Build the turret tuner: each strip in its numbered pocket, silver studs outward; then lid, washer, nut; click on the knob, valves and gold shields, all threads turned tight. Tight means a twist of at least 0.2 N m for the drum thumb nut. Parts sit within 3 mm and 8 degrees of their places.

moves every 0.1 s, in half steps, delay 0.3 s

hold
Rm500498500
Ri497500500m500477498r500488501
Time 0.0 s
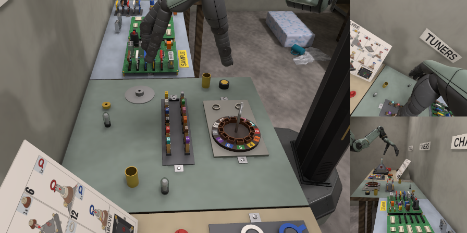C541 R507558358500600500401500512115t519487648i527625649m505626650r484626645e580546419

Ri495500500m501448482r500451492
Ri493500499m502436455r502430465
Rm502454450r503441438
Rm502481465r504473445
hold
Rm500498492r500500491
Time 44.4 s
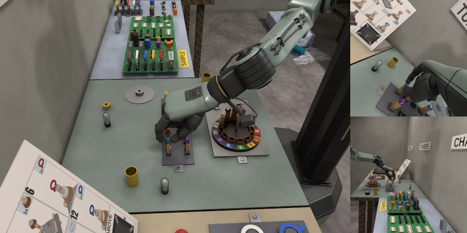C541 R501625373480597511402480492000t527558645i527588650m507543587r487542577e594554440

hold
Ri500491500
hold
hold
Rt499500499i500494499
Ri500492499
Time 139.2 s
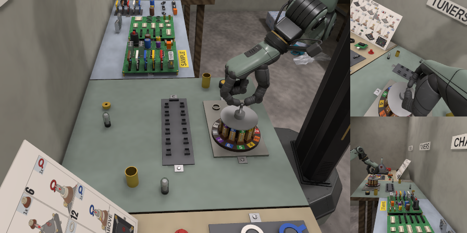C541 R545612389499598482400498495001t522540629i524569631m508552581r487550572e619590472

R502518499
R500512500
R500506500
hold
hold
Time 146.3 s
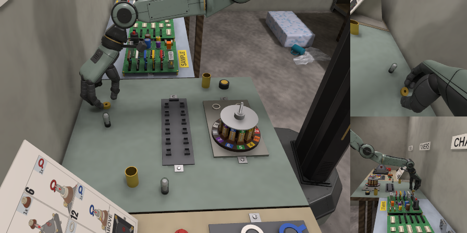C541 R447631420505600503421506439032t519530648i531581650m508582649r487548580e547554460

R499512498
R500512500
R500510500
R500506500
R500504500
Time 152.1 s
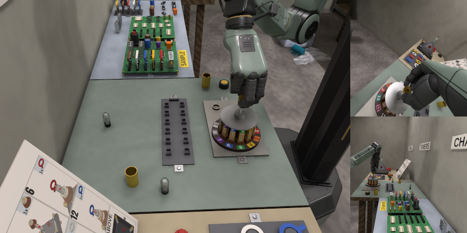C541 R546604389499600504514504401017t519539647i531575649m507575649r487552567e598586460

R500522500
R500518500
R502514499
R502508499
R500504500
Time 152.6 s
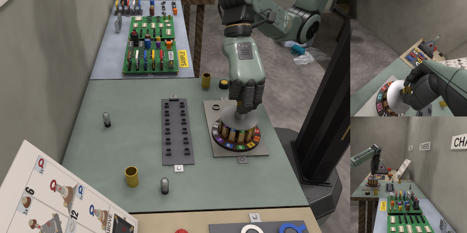C541 R545609389499600504514504401017t519539647i531575649m507575649r487552567e600587461

R500502500
hold
hold
Rt501511497i499494498m500494498
Rt500501500i500499500m500499500
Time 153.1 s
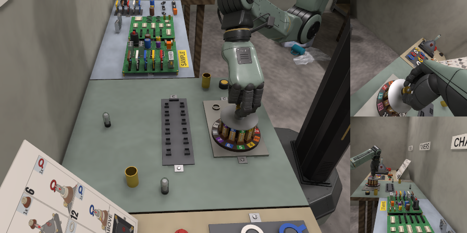C541 R545611389499600504514504401019t519538648i531575649m507575649r487552567e601587462

Rt500499500i500501500m500501500
hold
Rt500500499i500501500m500501500
Ri500501500m500501500
Rt501497500i500504500m500504500
Rm500504500
Ri500502500
Rt500497500i500501500r500498505
R500498500t500497500r500499506
Rt500498501i500501500r500499506
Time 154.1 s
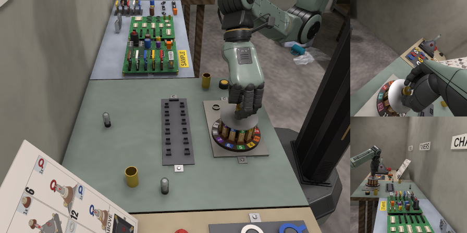C541 R546611389499600504514504401027t519534648i531580649m507581649r487552567e601587462

R499502498505500501500t500499501m501501500r500499507
R497508495513500502500
R498510489517500501500r500499505
R502508487518500503500
R501504486518500503500
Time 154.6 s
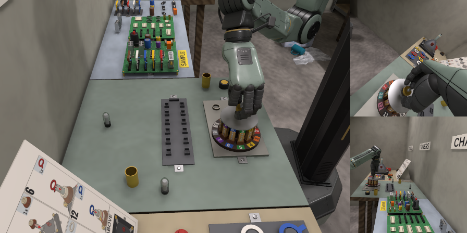C541 R545612389498600509514509401031t519531649i531581649m508582649r487549577e600586460

R502504485518500503500
R507504484513500502500
R516502488507500500500
R522500487t501506499
R521500480t502508499
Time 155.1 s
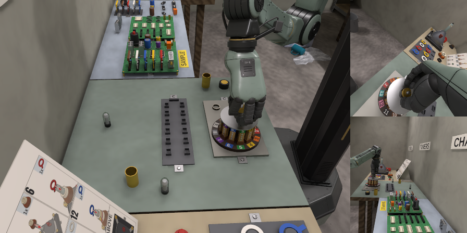C541 R545613386496597524514524404036t519527649i531581649m508582649r487549580e597585454

R513498476t503511498
R501498471t501514498
R490500471t498515498
R479500477t494513498
R472500489t491508498
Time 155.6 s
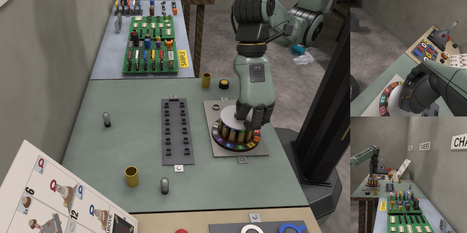C541 R550614382497596526513527405037t526526649i531581649m508582649r487549580e597584451

R468502501t489503499
R471500510t491497500
R481500519t493493501
R491502524t496491502
R499502526t500490502
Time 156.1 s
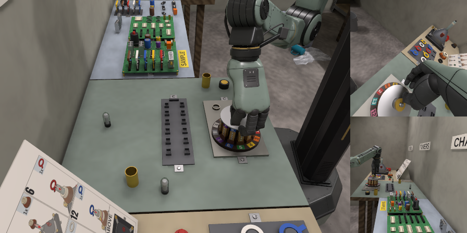C541 R544613379497596526513527405020t520542646i531581649m508582649r487549580e594582449

R510500524t502491502
R519500519t505492502
R523500512t507494502
R527500502t509498501
R525500492t508502500
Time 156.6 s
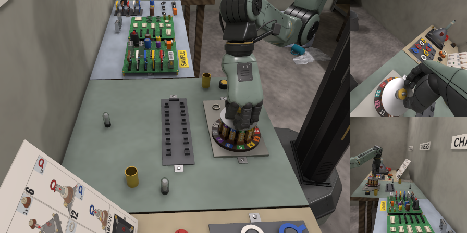C541 R543614385496597526514526404032t512531648i531581649m508582649r487549580e594583451

R519500481t506505499
R511500475t504508499
R501500471t501509499
R491500473t498511499
R480498479t494512498
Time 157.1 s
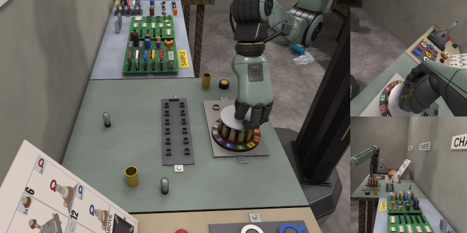C541 R549614383496596526514527405040t524522650i531581649m508582649r487549580e598584452

R474498488t490509498
R467500496
R467502508t485501500
R476502519t486494501
R488502526t490490502
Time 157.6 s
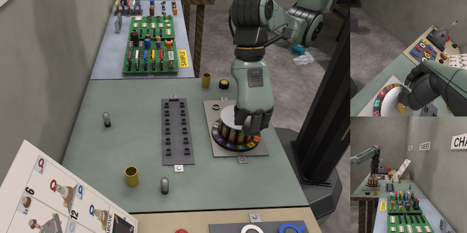C541 R547613379497596526513527404024t529538647i531581649m508582649r487549580e595583449

R499502529t495488502
R510500524t500489502
R518500517t503492501
R522500510t506495501
R523500500t506499501
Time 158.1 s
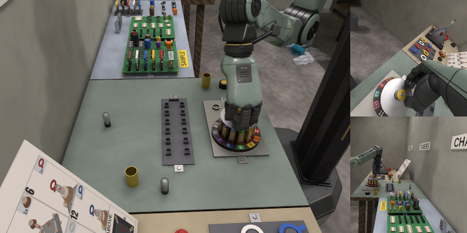C541 R543614384496597526514526404031t511531648i531581649m508582649r487549580e595583452

R523500491t507502500
R519500481t506505500
R511500475t506508499
R500500472t503511499
R491500473t500513498
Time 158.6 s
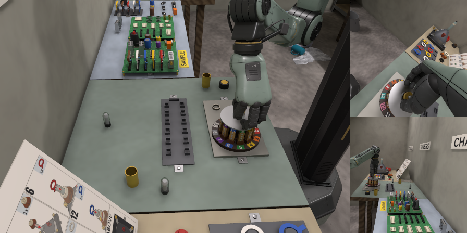C541 R549614384496596526514526404041t519521650i531581649m508582649r487549580e598584453

R481498476t496515498
R472498484t491512498
R466500495t488508499
R466502506t486503500
R475502520t487495501
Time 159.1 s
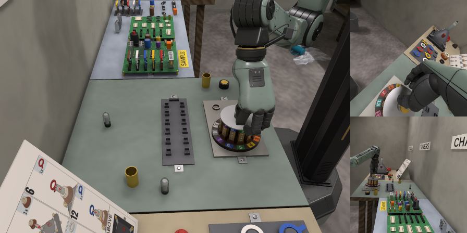C541 R548614379497596526513527405028t532535648i531581649m508582649r487549580e596583449

R488502526t491491501
R499502529t495488502
R510500524t500488502
R518500517t503490502
R516500511t506494501
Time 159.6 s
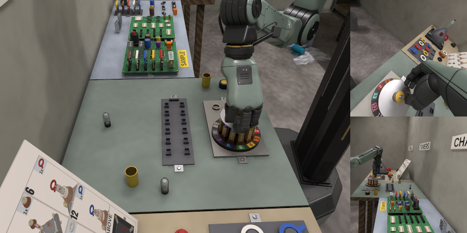C541 R543614383497597526514526404026t512537647i531581649m508582649r487549580e594583451

R510500505t508497501
R503500501t507501501
Rt506503500
Rt504504500
Rt503505499
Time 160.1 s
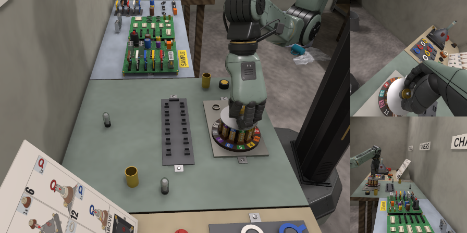C541 R546614386496597526514526404038t518525649i531581649m508582649r487549580e596584453

R502500499t502506499
R511498496t502507499
R521498492
R521500485t502509499
R517500478t501510499
R507500473t499511498
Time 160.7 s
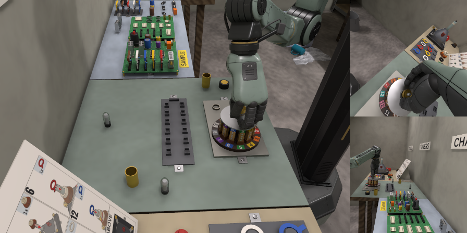C541 R547614386496597526514526404037t521525649i531581649m508582649r487549580e597584453

R494500471t497511498
R483500475t494510498
R476500484t492506499
R471500494t488503499
R470502504t489497500
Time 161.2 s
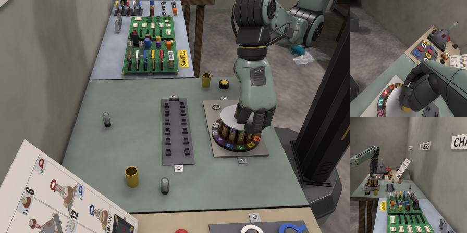C541 R549614380497596526513527405028t528535648i531581649m508582649r487549580e597583450

R476502514t492493501
R486502523t495490502
R497500525t499490502
R506500525t502489502
R513502522t504492501
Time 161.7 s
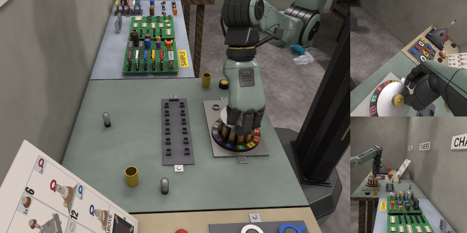C541 R543614381496597526514526404023t514539647i531581649m508582649r487549580e593582450

R520502518t507494501
R525500506t507498501
R526500496t507501500
R521500488t505504500
R515500479t503506500
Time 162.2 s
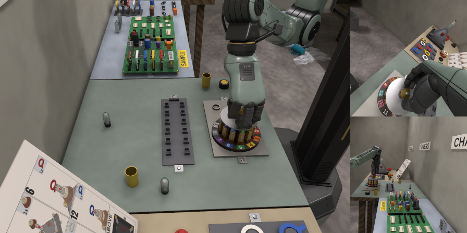C541 R546614386496597526514526404038t516524649i531581649m508582649r487549580e597584453

R505500474t501508499
R495500473t499510499
R486500476t496511498
R477500481t493511498
R469500491t490507498
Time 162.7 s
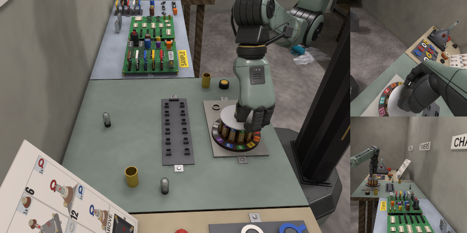C541 R550614381497596526514526405038t527524650i531581649m508582649r487549580e597584451

R466500502t486505499
R471502513t485498500
R479502524t488492502
R491502528t493489502
R503502528t498487503
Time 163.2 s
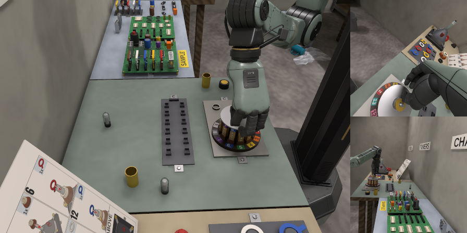C541 R544614379496596526513526404020t519543646i531581649m508582649r487549580e594582449

R512500521t502490502
R519500516498500501500t505493501
R518498522493500500500t506497501
R513494525485500498500t506500500
R501492521475500497500t504503500
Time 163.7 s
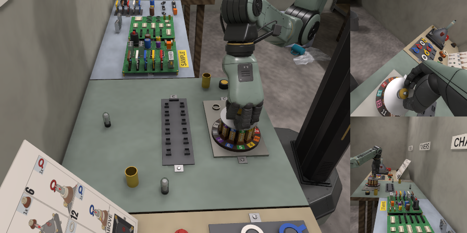C541 R545615386496597525514525404036t513527649i531581649m508582649r487549580e596584453

R491492512469500495500t503504499
R490494506474500495500
R493496504484500496500t501502500
hold
hold
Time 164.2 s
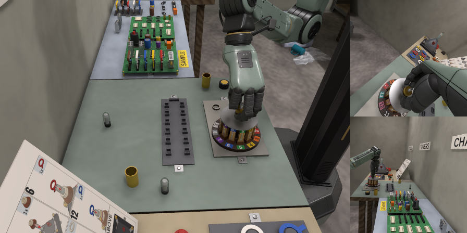C541 R545613389499600503514503401033t519530648i531581649m508582649r487549580e601587462

R500500500500500500500
R500500500
Rt500502500m500499500
R502500499t500505500i500496500m500495500
Rt500505500i500493500m500492500
Rt500505500m500496500
R500500500500504500500t500504500m500495500
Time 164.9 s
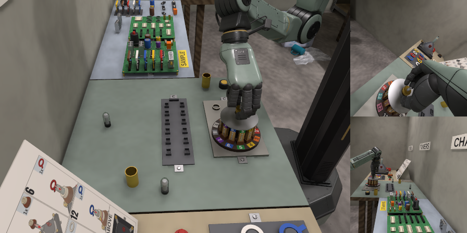C541 R545612389500600500514500401032t520531649i531581649m508582649r487549580e602587463

R500502500500524500500t500504500i500502500m500501500
R501502502500546500500t501519494i498491497m499491496r500500498
R503500501500556500500t504538483i497481493m499482491r500500496
R502500499500556500500t507548475i496474490m498476488
R502498499499556503500t508545476r500500496
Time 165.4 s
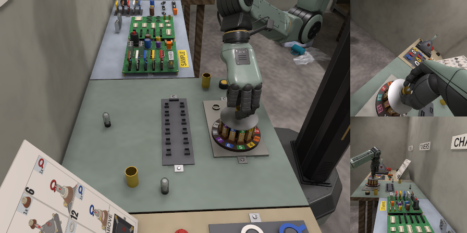C541 R545612389500600500506500400021t519536649i531576650m509576650r487549580e603588464

R501498497499556503500i495475490r500500497
R501498497500556500500t507541479m502482492r500500497
R500498496500558500500t505538482i496476491m503485494r500501497
R500498496501558502500t503534484i498478492m503487494r500501497
R502498496501556502500t502531487i498481494m502489495r500501497
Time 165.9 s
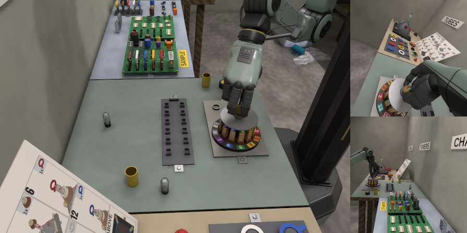C541 R546613390500600500450500414013t520541648i530576650m504570648r487549574e615590471

R501498495500556500500t501527490i498483495m501491496r500501497
R501498495500556500500t500523491i497485495m500492496r500501497
R501498495500556500500t500521493i497487496m500493497r500501498
R500498496500556500500t501518494i497488496m500494498r500501499
R500498496500558500500t502520493i497486495m501493497
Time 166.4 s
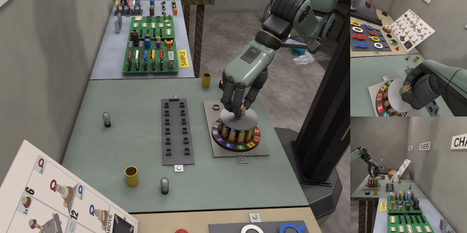C541 R546613390500600500415500448015t521540648i532576650m507572649r487550569e618590471

R500498496502558499500t503523492m501492497
R498498497502556499500t503525491i497485495m500491496
R498498497500556500500t504528489i496483494m500489495
R498498497500558500500
R498498497502554499500
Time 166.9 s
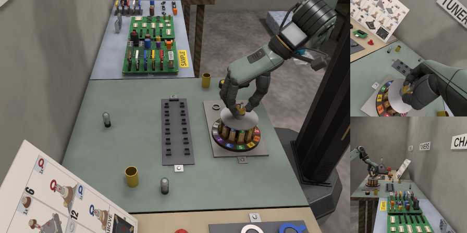C541 R546613389500600499400500500016t519539648i532575650m508573649r487552567e615589463

R498498497502532499500t504529489
hold
R497498499500502500500
hold
hold
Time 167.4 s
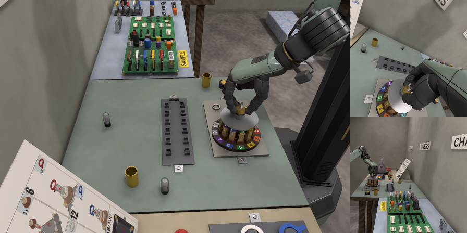C541 R546613389500600500410500544016t518539648i531575650m507572649r487552567e610586451

Rt503521493i498487496m500493497
Rt501507498i499496499m500497499
R497496499t500499500i500501500m500501500
hold
R499498498i500501500m500501500
Rt500501500i500501500m500501500
Rt500499500i500503500m500503500
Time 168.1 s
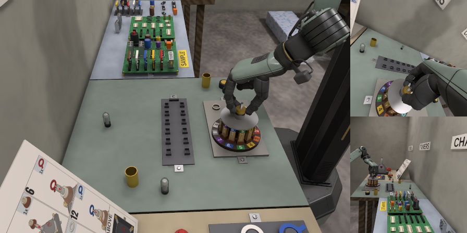C541 R546612389500600500411500545019t518536649i532576650m507573649r487552567e610586451

Rt500497500i500504500m500504500
Rt500497499i500503500m500504499
Ri499500500m500502500r500499501
Rt501499500m501501500r500498506
Ri499500500m501500501
R500500500500494500500m501500501r500499507
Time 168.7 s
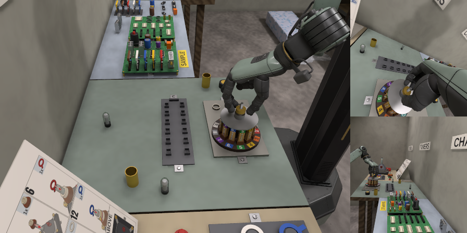C541 R546612389500600500411500545027t518533648i532580650m507578649r487552567e610586451

R500500500500470500500r500499506
R499502503500444500500m500501500r500499505
R500502504500432500500r500499503
R502500503500428500500r500500502
R501500502500428500500
